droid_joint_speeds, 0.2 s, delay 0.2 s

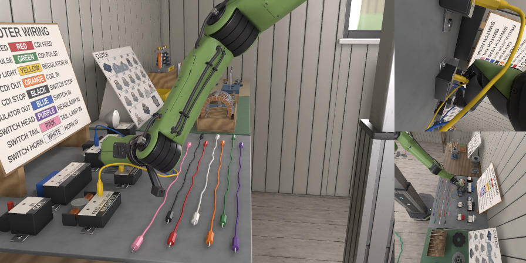R joints -38 50 62 -83 65, -80 -686 49, -93 -15 -33, 15 -99 4, 9, tips 18 31 106, 18 63 108, 6 45 73, -10 40 66. Torso joints 816. Base. Camera 731 -372 358, -95 -16 -28, -16 99 0

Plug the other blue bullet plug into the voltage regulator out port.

[0.01, -0.01, -0.02, 0.01, -0.01, 1.00, 0.000, 0.013, 0.000, 0.001, -0.017, 0.000, 0.000, 0.000, 0.000, 0.000, 0.000, 0.000, 0.000, 0.000, 0.000, 0.00]
